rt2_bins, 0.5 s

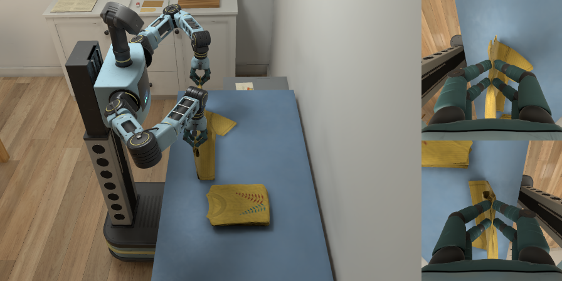R 335 -206 201, -7 0 -100, -100 -1 7, 0, tips 18 -9 129, 19 7 129, -19 9 130, -19 -8 129. L 333 210 201, -8 0 -100, 100 0 -8, 0, tips 19 10 129, 19 -7 128, -19 -9 130, -19 9 129. Base. Camera 462 -1359 1290, -4 73 -69, 100 3 -3

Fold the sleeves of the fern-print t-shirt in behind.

0 136 128 117 127 130 128 254 128 128 128 128 128 128 128 128 128 128 128 128 136 128 117 128 129 128 255 128 128 128 128 128 128 128 128 128 128 128 128 128 128 128
